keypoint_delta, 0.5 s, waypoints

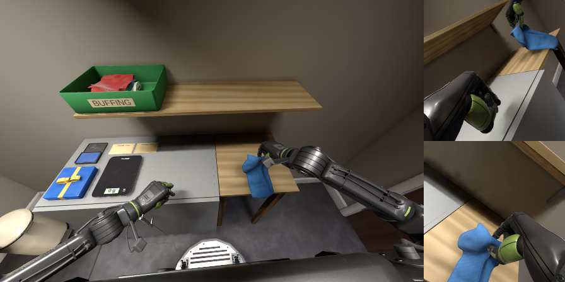R 202 488 335, -13 98 14, -14 -16 98, 0, tips 15 37 123, 16 56 124, 7 45 62, -10 43 56, -22 42 51. L -160 568 222, 31 86 39, -54 50 -68, 0, tips 21 -44 80, 18 -47 124, 6 -43 74, -10 -40 66, -22 -38 60. Base. Camera 1441, 0 74 67, 100 0 0

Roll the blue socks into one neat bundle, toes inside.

R506483509504500510506496518t502508498i502493497m500500500r500500500l501500500 L500500500500500500500500500t500499501i500499500m500500500r500500500l500500500 B500500500
